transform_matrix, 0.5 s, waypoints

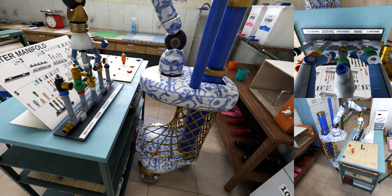R 415 260 986, 0 0 -100, 54 84 0, 44, tips 0 -30 146, 26 15 146, -26 15 146. Base. Camera 99 754 1235, 9 -81 -58, -99 -16 6
matrix: -0.844 0.536 0.001 0.415 0.536 0.844 -0.002 0.260 -0.002 -0.001 -1.000 0.986; gripper: 0.044; thumb: 0.000 -0.030 0.146; index: 0.026 0.015 0.146; middle: -0.026 0.015 0.146
base: 0.000 0.000 0.000

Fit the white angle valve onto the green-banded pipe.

matrix: -0.880 0.435 -0.190 0.417 0.452 0.890 -0.057 0.262 0.144 -0.136 -0.980 1.036; index: 0.027 0.015 0.146
